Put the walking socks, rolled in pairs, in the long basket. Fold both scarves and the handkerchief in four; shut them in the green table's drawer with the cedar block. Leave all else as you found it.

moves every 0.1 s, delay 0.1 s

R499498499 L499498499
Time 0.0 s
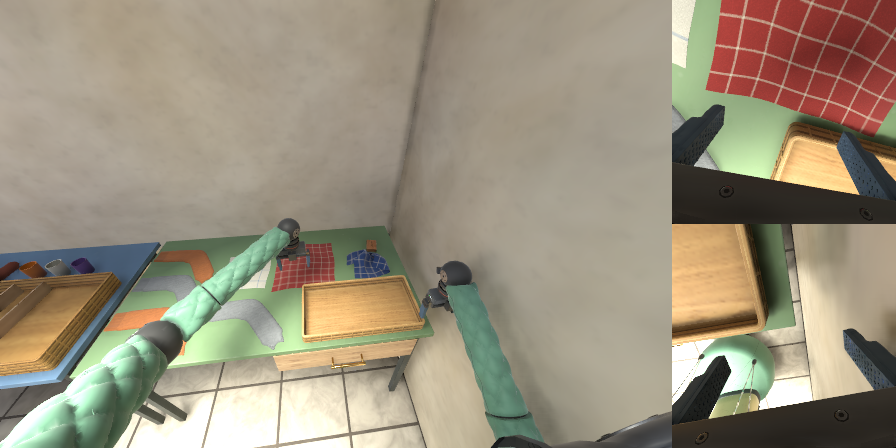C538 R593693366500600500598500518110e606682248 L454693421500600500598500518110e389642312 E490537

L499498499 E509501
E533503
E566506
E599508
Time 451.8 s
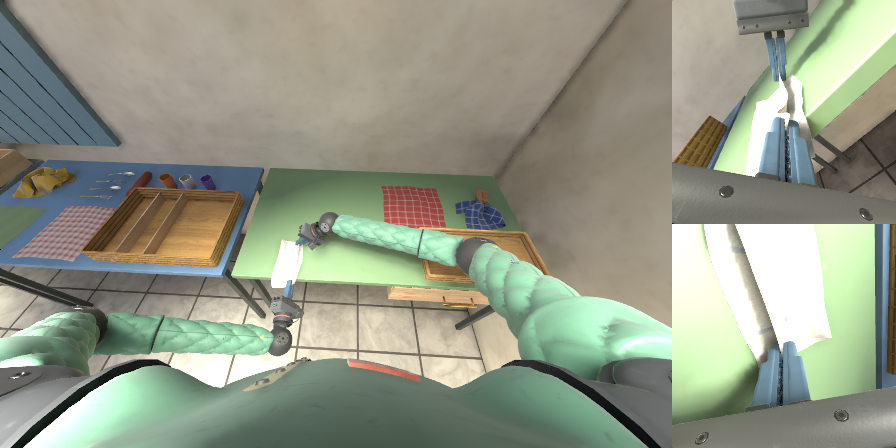C552 R457714387432573503427432503002e603641328 L455713343505507600545589492012e349640279 E500552

R499496499 L500497500501501510500
R499495499500500500518 L501496498501501510517
R502494499 L500496495501500509500
R505496499500500500504 L500496492501500509508e500498504
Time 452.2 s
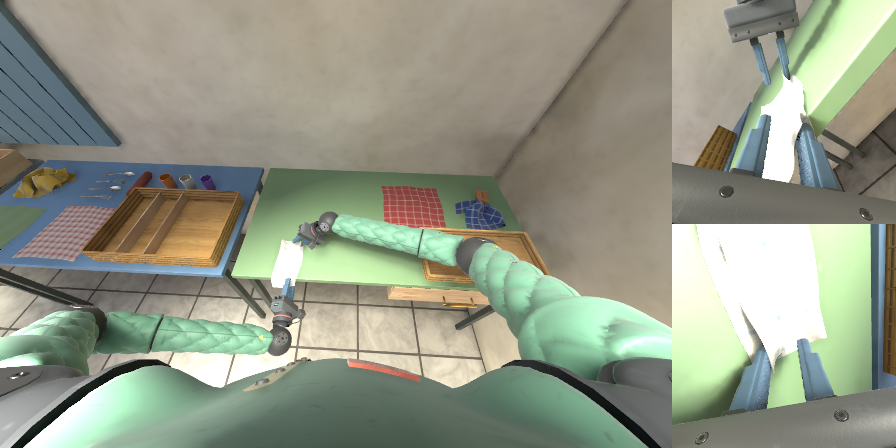C552 R457712387432573503427432503026e603640328 L455712342505506600532594492026e348640279 E500552

R509495499 L501498487500501509500
R514494499500500498504 L502500483500501509510
R518492500500500495500 L501503481501500510500
R521489500500500492506 L499506480501500510510
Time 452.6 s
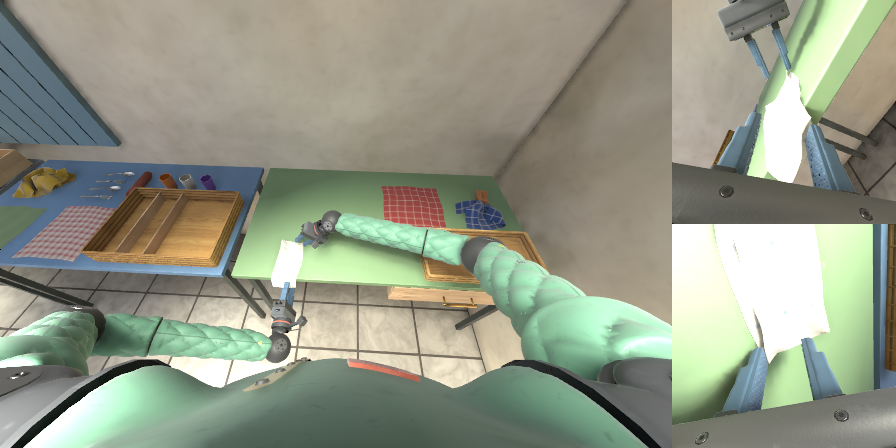C552 R462711388434575503425434503034e607638328 L455713336505507600518598493044e348640278 E500552

R523485499499500489500 L494508481501501509500
R524482499499500487506 L489509484501501509506
R525479500499500485500 L486509489500501509500e496496500
R525477500499500484504 L485508493500500507500
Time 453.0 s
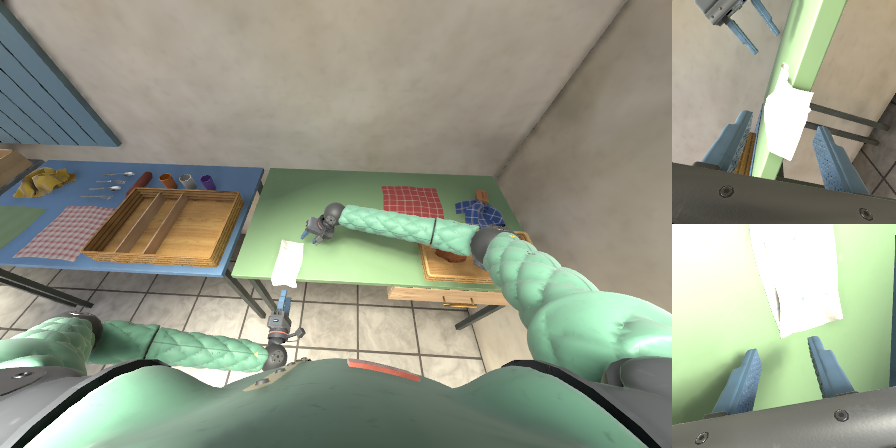C552 R472704388449586503414449504046e612629334 L451717330505507600505600493060e347640276 E500552

R521479499499500485500 L488504497500500505500
R517482499499500486500 L493503498500500503500
R511488500500500490500 L497501499500500502500
hold
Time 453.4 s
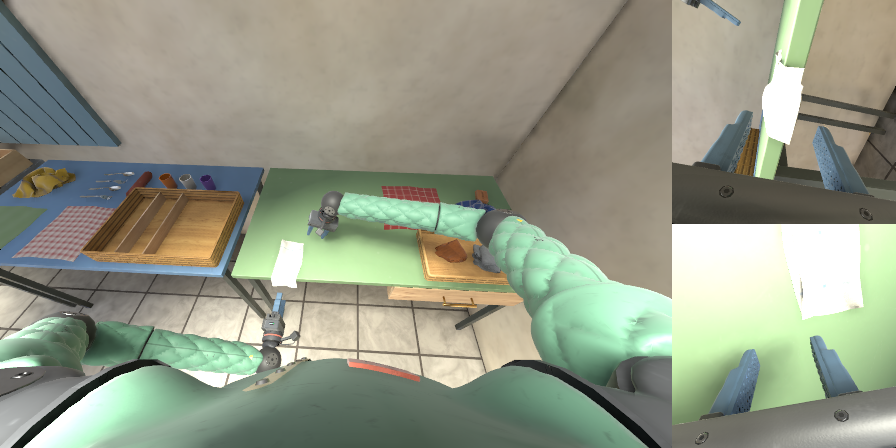C552 R479696388467594502406466505050e612621339 L447719329505507600499600493060e345639275 E500552

hold
hold
L501499503
L500500506501500500505
L500501509
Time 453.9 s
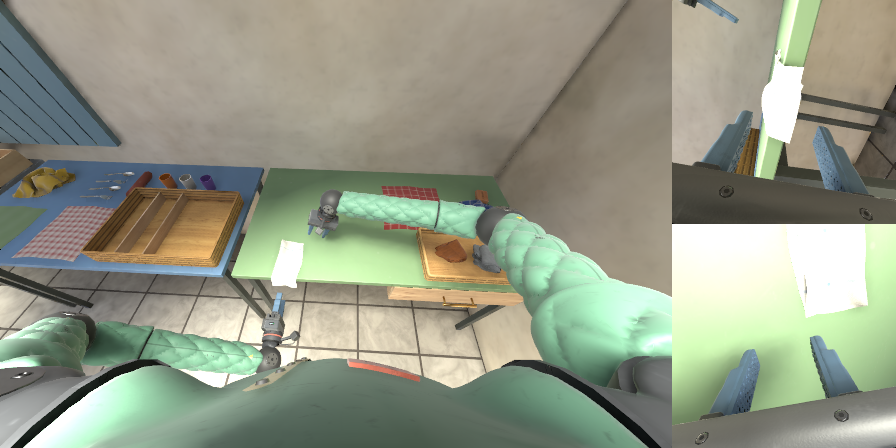C552 R479697388467594502406467505050e612621340 L447719330505507600499600493060e345639275 E500552

L500501512501500500510
L501501514
L501500516501500499500e504499511
L501500517
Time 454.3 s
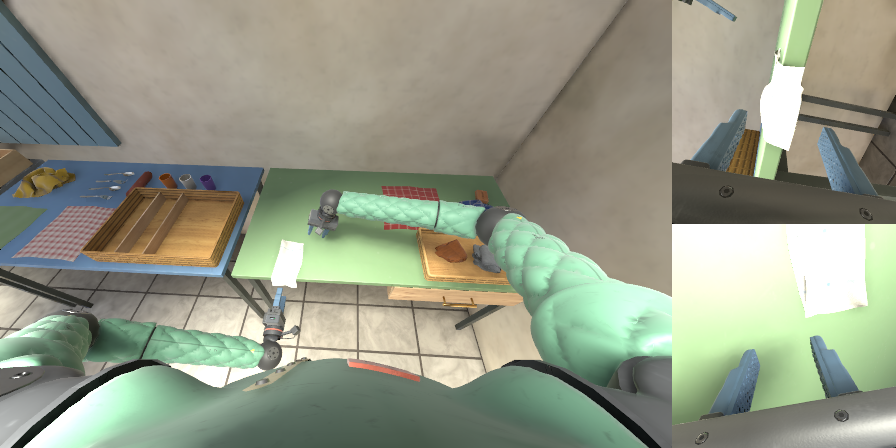C552 R479697388467594502406467505050e612621340 L447720335505505600499600495070e347639278 E500552

L501499517501500500500
L502499515
R501498498 L502498514501500500500
L502498510
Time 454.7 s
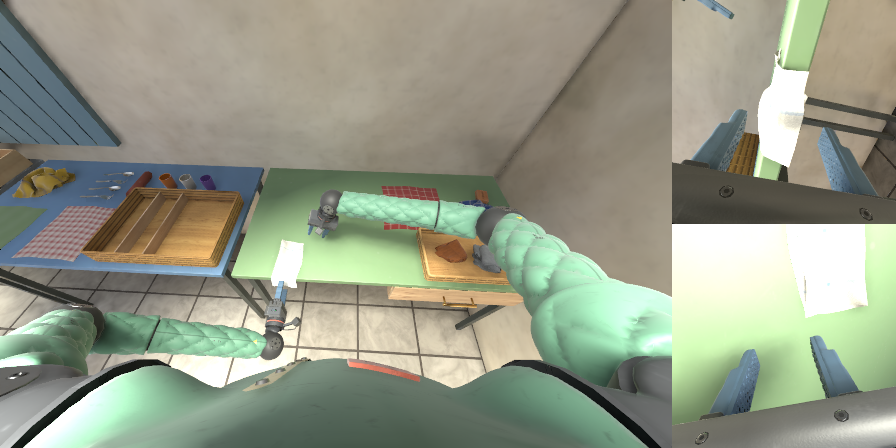C552 R479697388467594502406467505050e612621339 L447720343505504600500600496070e348639280 E500552

L501498507501500500484
L501497503
L501495500500500500468
L501494499
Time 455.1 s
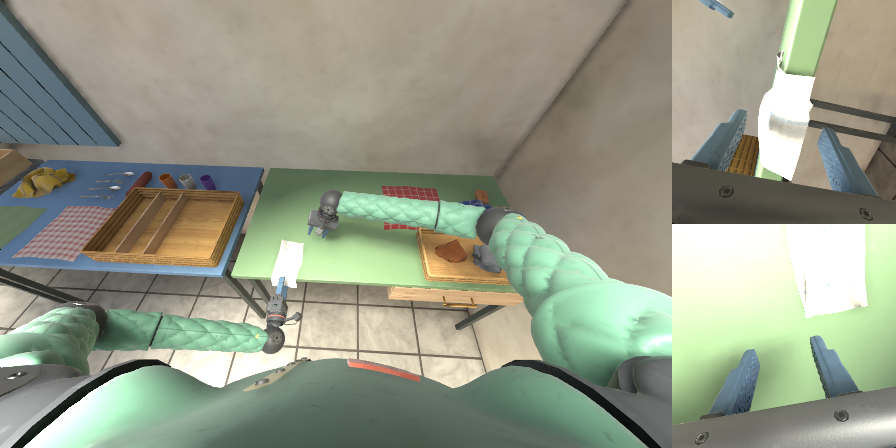C552 R479697388467594502406467505050e612621339 L447720346505503600500600497056e348639281 E500552

L501493499500500501479
L501493499
L501494499500500500490e500497505
L501495499500500500488
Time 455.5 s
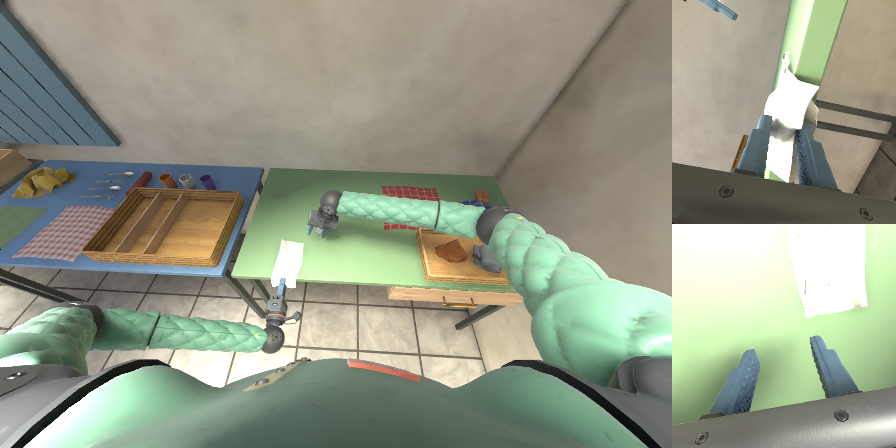C552 R479697388467594502406467505050e612621339 L447718346505503600500600497015e347637281 E500552

L501495499500500500493
L500496499500500500494
hold
L501498500501500500495
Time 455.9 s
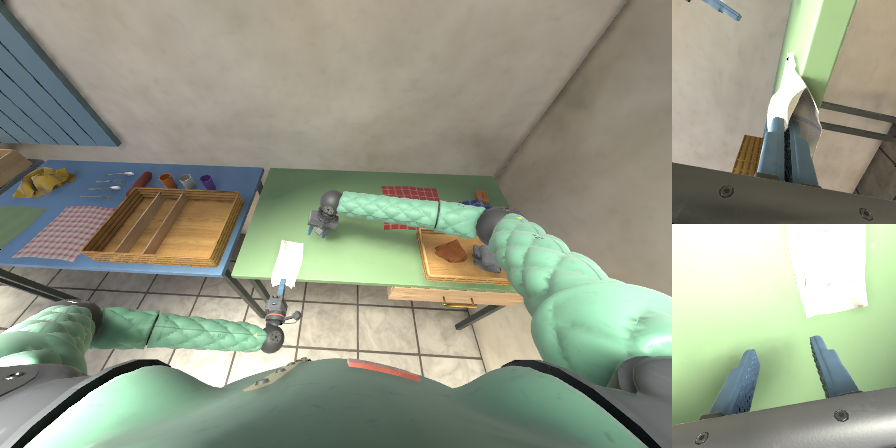C552 R479697388467594502406467505050e612621339 L447717346505504600500600496003e346637281 E500552

L501498500
L501498499
hold
hold
hold
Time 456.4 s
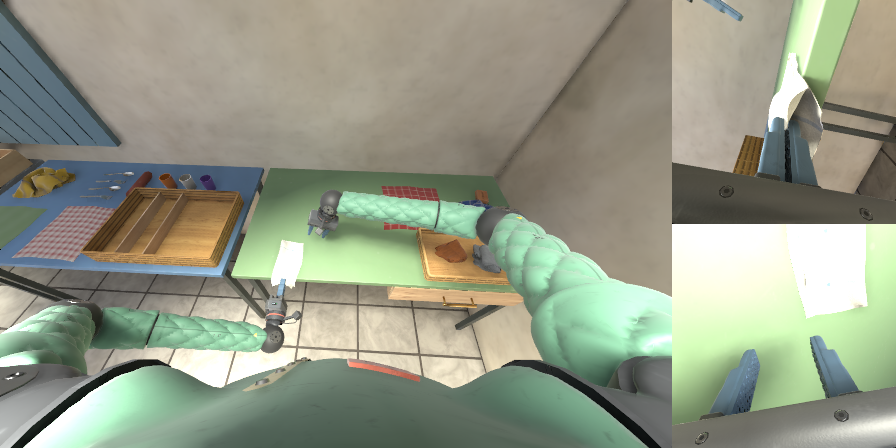C552 R479697388467594502406467505050e612621339 L447716346505503600500600497002e347637281 E500552

L501497498498500500500
L501496496495500500500
L500495494493500501500
L500494493492500501500
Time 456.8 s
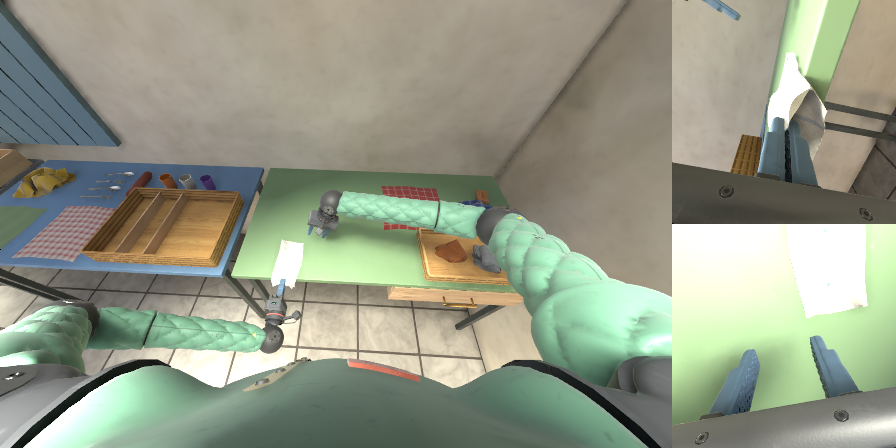C552 R479697388467594502406467505050e612621339 L447715344504509599500600491002e344635280 E500552

L501493492490501500500
L501492491488501501500
L500491491488500501500e490486503
L501491491488500501500
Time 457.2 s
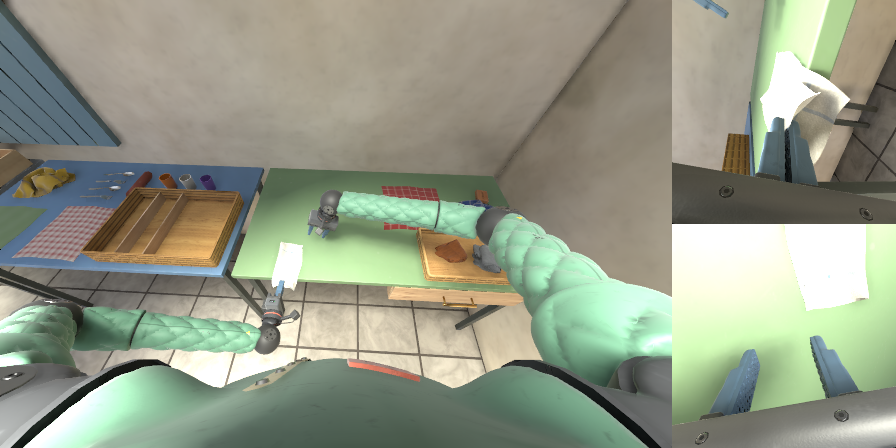C552 R479697388467594502406467505050e612621340 L447712341505525597499597475002e340630280 E500552

L501491490488500501500
L501490489488500500500
L500489489488500500500
L500489489488500501500
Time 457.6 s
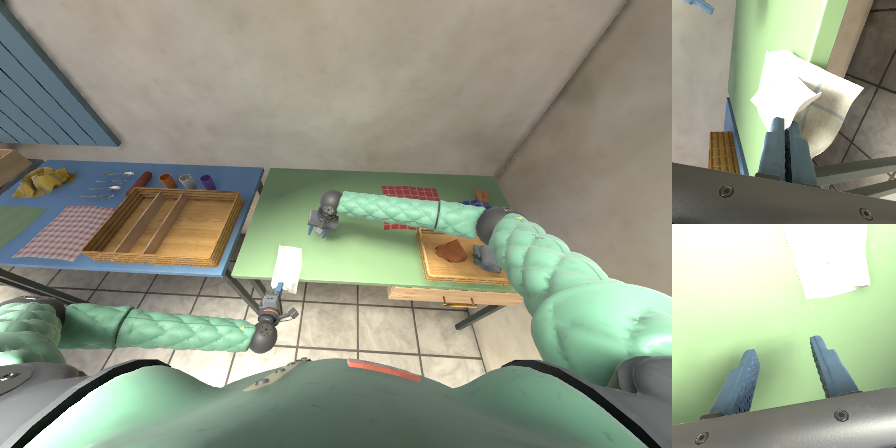C552 R479697388467594502406467505050e612621339 L447709337505542591498591458002e335624279 E500552

L501490490488500501500
L501490490488500501500e493486506
L500490491488500500500e494485507
L500490492488500500500
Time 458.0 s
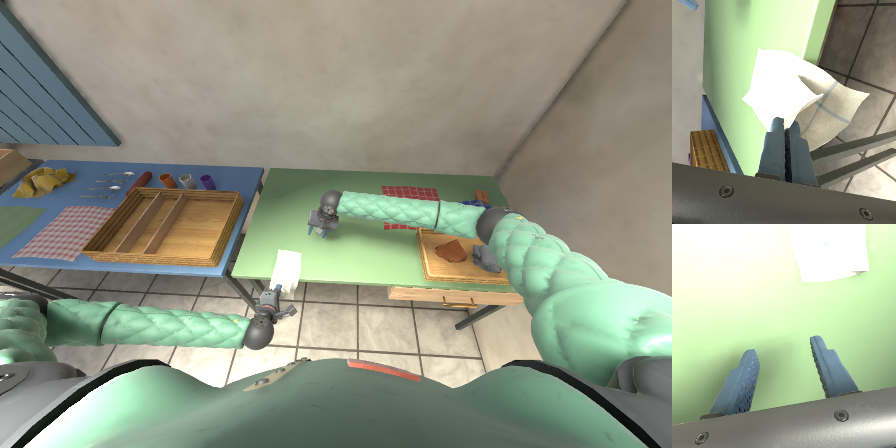C552 R479697388467594502406467505050e612621340 L447705333504558581497582442002e332619280 E500552

L500491492488500501500
L501491491488500501500
L501491492489500501500
L501492494490500501500
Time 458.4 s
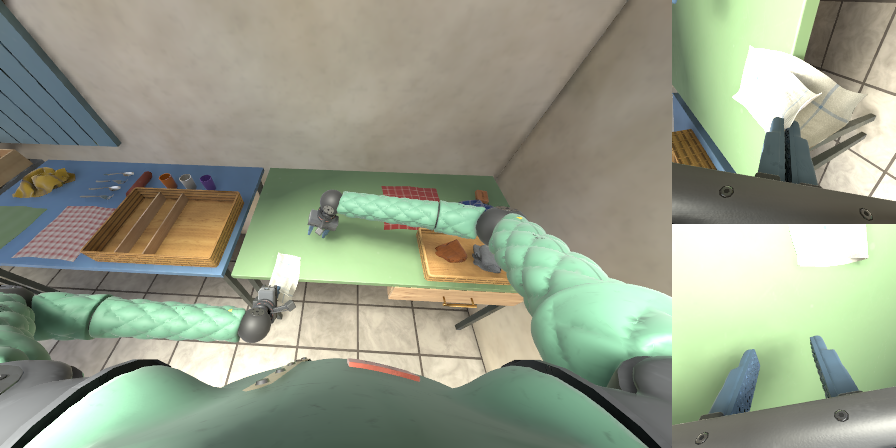C552 R479697388467594502406467505050e612621339 L447702330504570572497572430002e330615281 E500552

L501494495493500500500
L501495496495500500500
hold
hold
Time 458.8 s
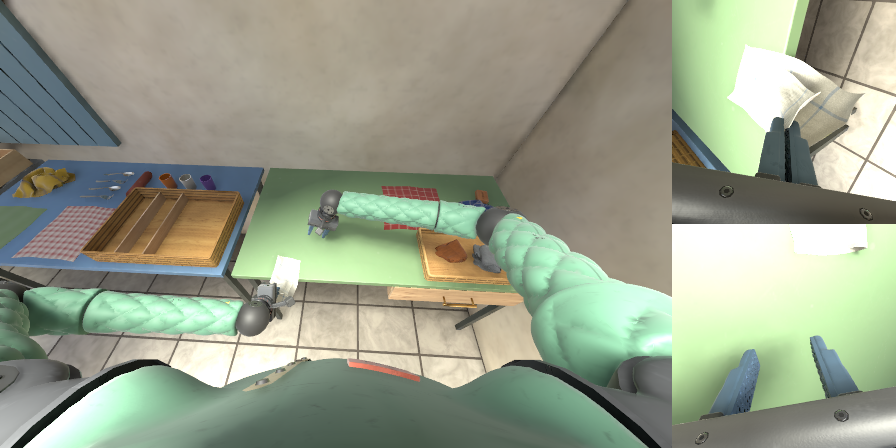C552 R479697388467594502406467505050e612621339 L447700329503577564497564424002e329612282 E500552

hold
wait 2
L501498500497500500500
L501496501495500501500
L501495503493500501500
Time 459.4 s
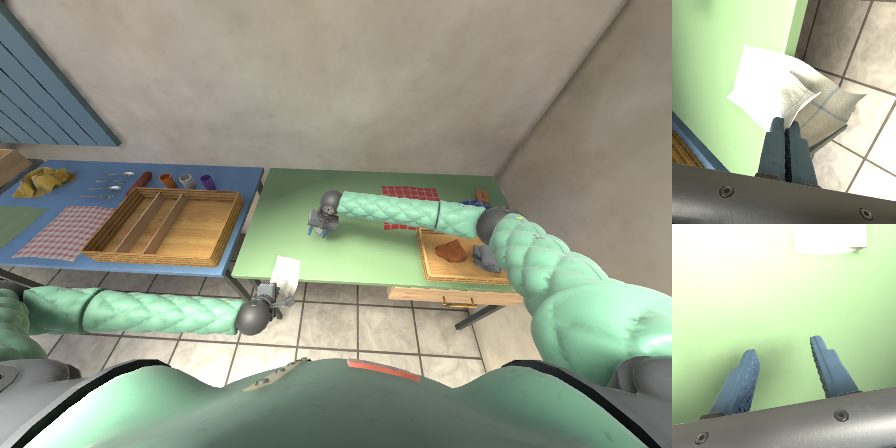C552 R479697388467594502406467505050e612621339 L447700329503578562496562422002e329611283 E500552

L501495504491500501500
L501494505489500501500e500488515
L501494505488500501500e501487517
L501494506488500500500e502487517
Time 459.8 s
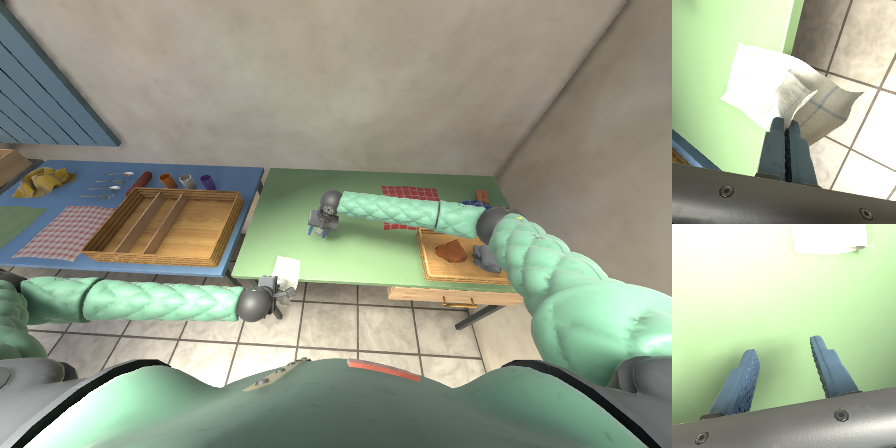C552 R479697388467594502406467505050e612621339 L447698331502586551496551414002e329607288 E500552

L501495507488500500500
L501497507487500501500
L502499507487500501500
L501499508488500501500
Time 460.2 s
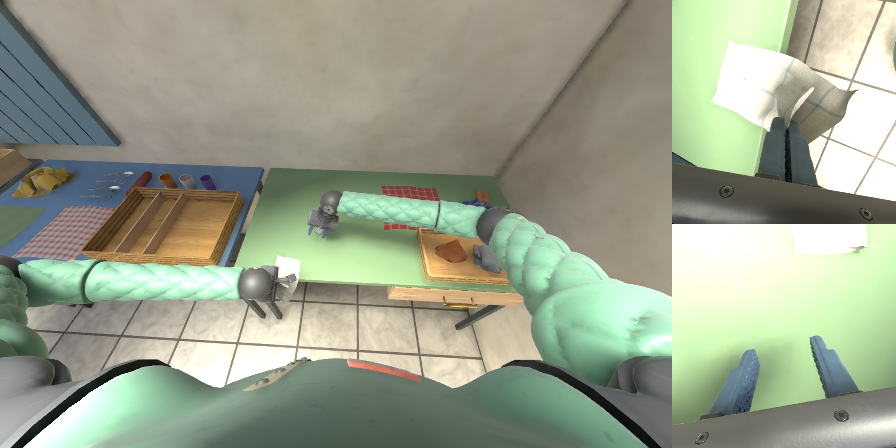C552 R479696388467594502406467505050e612621339 L447697334502593536495536407002e330603292 E500552

L501499509488500501500
L501499508488500501500
L502499509487500501500
L502499509487500501500
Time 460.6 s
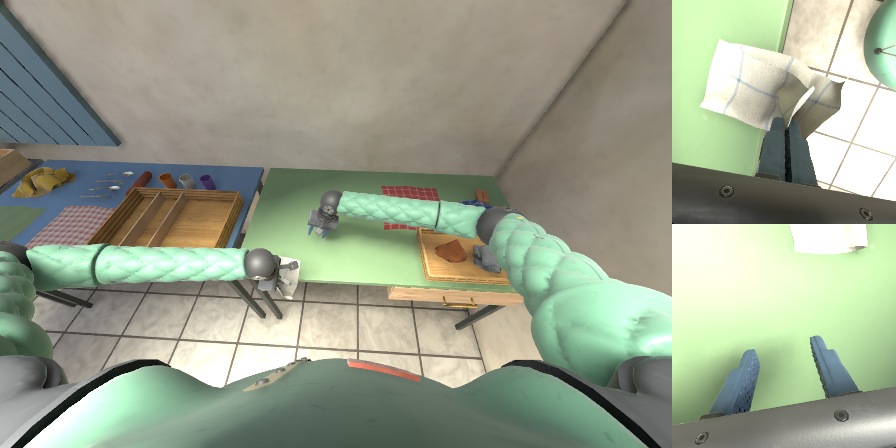C552 R479696387467594502406467505050e612621339 L447697338501599517495517402002e333600300 E500552

L502499510488500501500
L501500510488500500500
L501500510488500500500
L501501510487500501500
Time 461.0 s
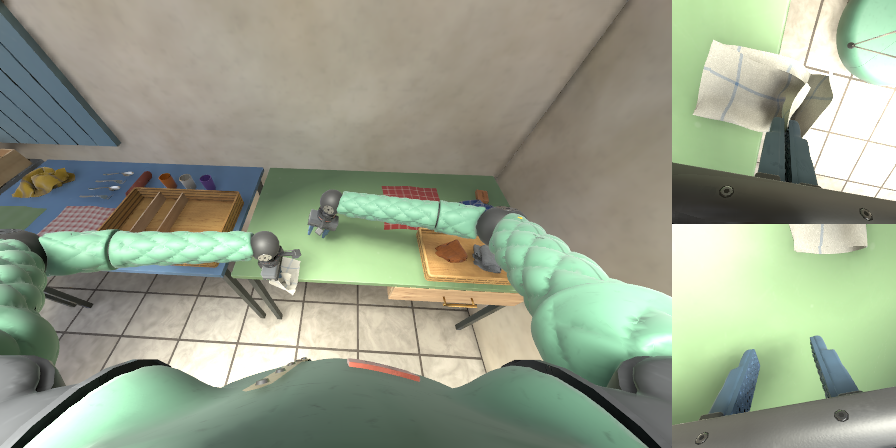C553 R479696387467594502406467505050e612621339 L447697343500600498495498400002e336599306 E500552

L502503510488500501500
L502505510488500501500
L501507509488500501500e516503518
L501507509489500501500e516503518
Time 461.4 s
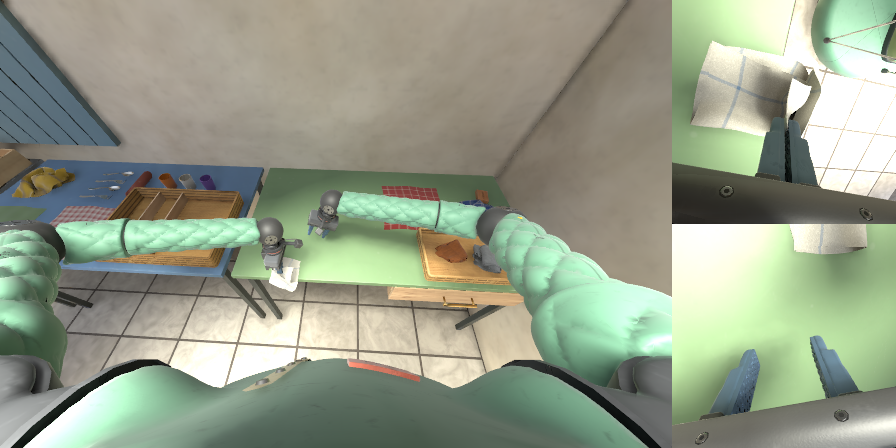C553 R479696387467594502406467505050e612620339 L447700347499598480495480402002e341600312 E500552

L501506508490500501500
L502505506492500500500
L501503505495500500500
hold
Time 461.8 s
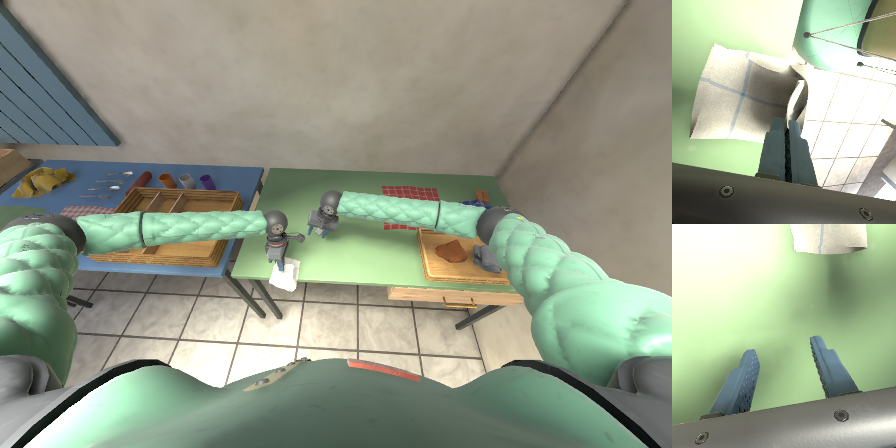C553 R479697387467594502406467505050e612621339 L447703351499594467495467406002e345601316 E500552

hold
hold
L501499499499500500500
L501500500498500500500
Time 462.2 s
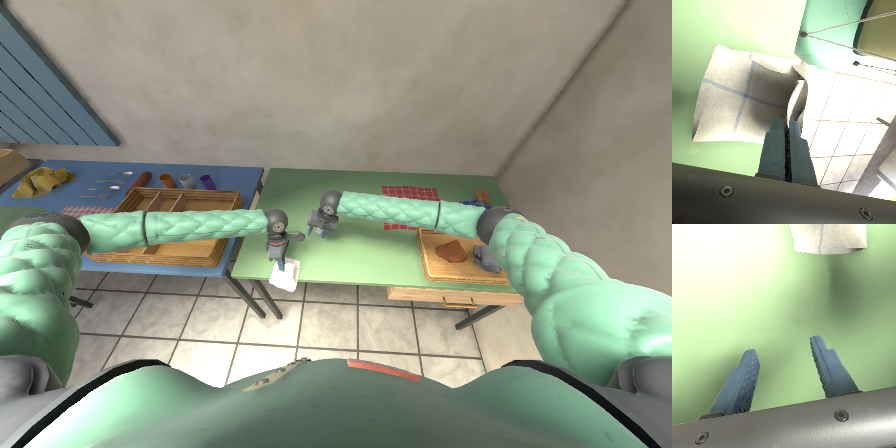C553 R479696387467594502406467505050e612621339 L447703351499594466495466406002e345602316 E500552

L501501502497501501500
L502501503495502501500
L502502504492502501500
L502503505491502501500
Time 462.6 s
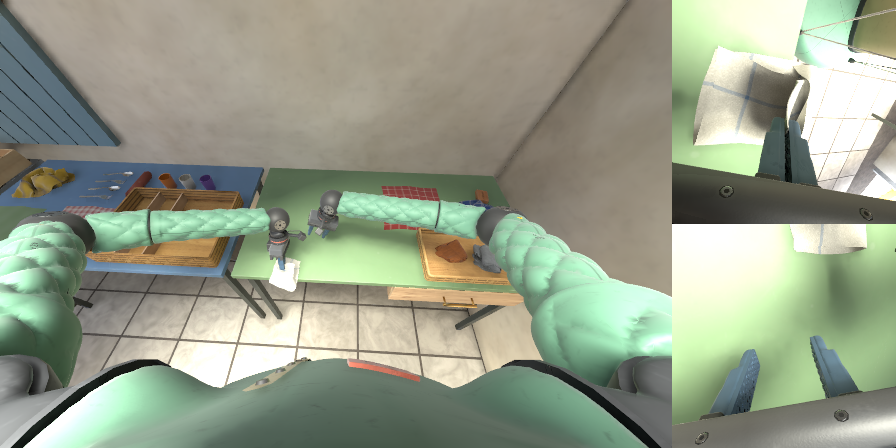C553 R479697387467594502406467505050e612621339 L448704352497592461494461408002e347602318 E500552

L502504506490503501500
L502504506490503501500
L502505506490503502500
L502505506490503502500
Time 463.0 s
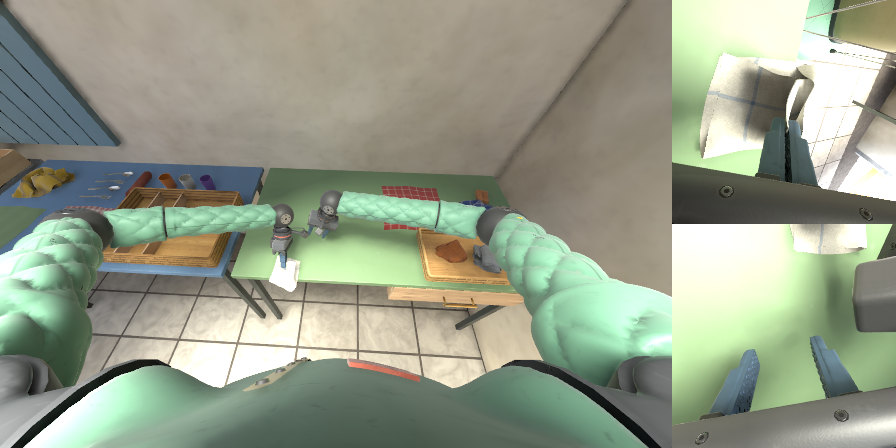C553 R479697387467594502406467505050e612621339 L448707355494585447491447416002e355606324 E500552

L502505506490503501500
L501505506490504501500
L501506506491504502500
L502506506491503502500
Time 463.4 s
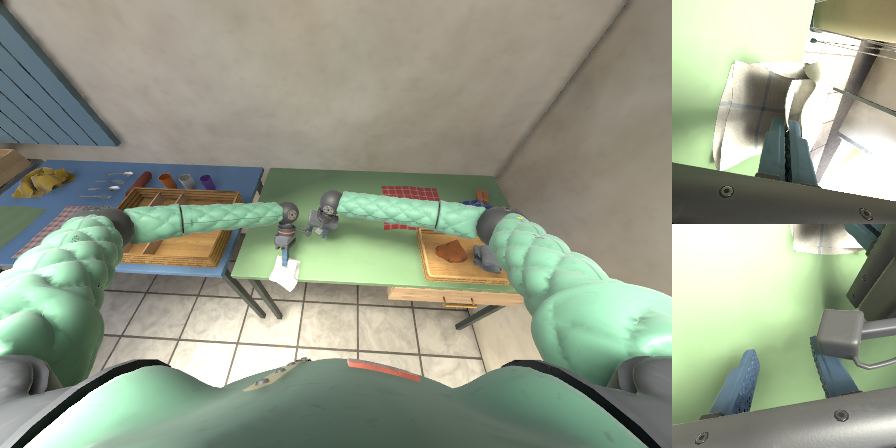C553 R479697387467594502406467505050e612621339 L448709358490575435488434426002e364610329 E500552

L501505506492503502500
L501504505494502502500e522506512
L502502503496501501500e518504510
L501500501
